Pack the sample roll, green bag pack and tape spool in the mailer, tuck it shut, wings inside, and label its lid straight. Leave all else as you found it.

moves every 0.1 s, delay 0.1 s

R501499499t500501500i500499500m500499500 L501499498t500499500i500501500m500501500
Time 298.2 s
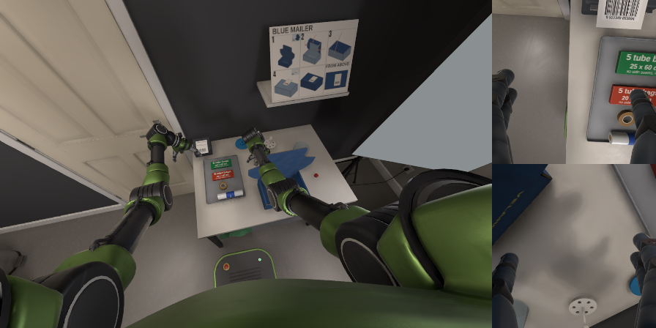C558 R518706382497600507408495539126t500425646i512574647m488574647e531637303 L412693385498600509598500518126t500575645i512426647m488426647e421626295

R496494502504501501500t500509500i500491500m500491500 L497502494501504502500t500491500i500509500m500509500
R488486509510502502500t500512500i500488500m500488500 L492508486502510504500t500488500i500512500m500512500
R477474514518504504500t500511500i500489500m500489500 L485514477504518507500t500489500i500511500m500511500
R469462516525506506500t500510499i500490499m500490499 L478518469505525510500t500489500i500511500m500511500
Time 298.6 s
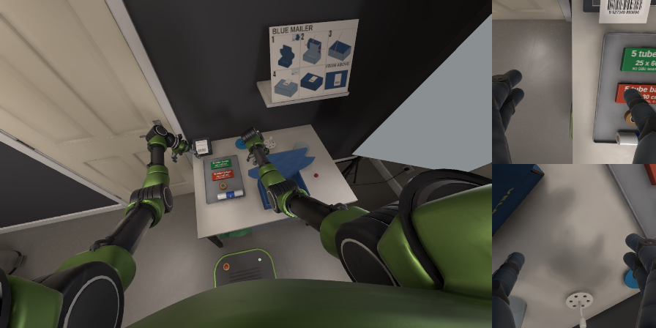C558 R514702385495598517409489540109t500436646i512562647m488562647e531638300 L409696382495599512600504508110t500564646i512437647m488437647e421629291

R465454512528507508500t500511500i500489500m500489500 L474520463505529512500t500489500i500511500m500511500
R464449507529507510500t500511500i500489500m500489500 L472520461504531512500t500489500i500511500m500511500
R467446499528507511500t500512500i500488500m500488500 L471519460503531512500t500489500i500511500m500511500
R470445490527507513500t500511500i500489500m500489500 L470517459503532512500t500489500i500511500m500511500
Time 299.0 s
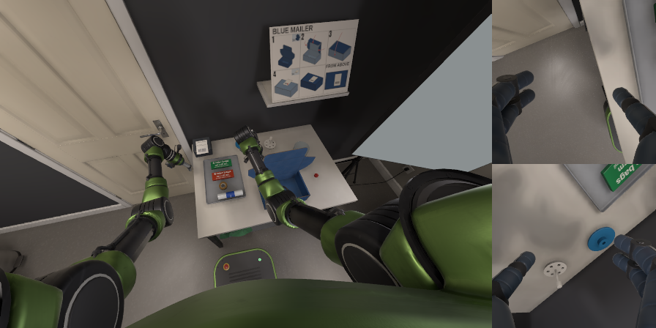C558 R503687389489588546414468540087t500447646i512551647m488551647e530642293 L401702371488597520596517477088t500553646i512448647m488448647e421635284

R475445481525506514500t500511500i500489500m500489500 L469516457502532512500t500497500i500503500m500503500
R480446472523505515500t500511500i500488500m500488500 L468514456501532512500t500486499i500510500m500510500
R486449463521505515500t500512500i500488500m500488500 L467512455500532512500t500498500i500501500m500501500
R493452456519505515500t500512500i500488500m500488500 L466510453499532511500t500487498i500511499m500511499
